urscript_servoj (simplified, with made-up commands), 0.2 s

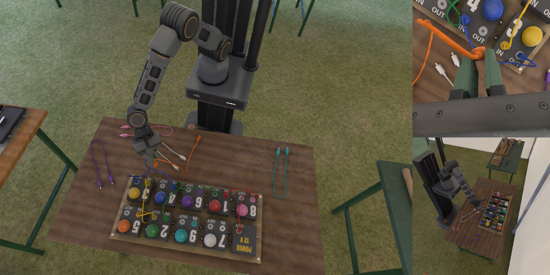R joints 20 38 98 45 38 -104, 577 -103 204, 36 33 -88, 75 -66 6, 13. Torso joints 563. Base. Camera 952 184 1058, -52 -12 -84, -27 96 3
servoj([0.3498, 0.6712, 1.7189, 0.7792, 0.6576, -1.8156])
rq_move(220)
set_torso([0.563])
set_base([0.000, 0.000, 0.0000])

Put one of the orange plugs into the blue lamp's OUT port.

servoj([0.3398, 0.8413, 1.6335, 0.9152, 0.6262, -1.9408])
rq_move(255)
set_base([0.000, 0.000, 0.0005])
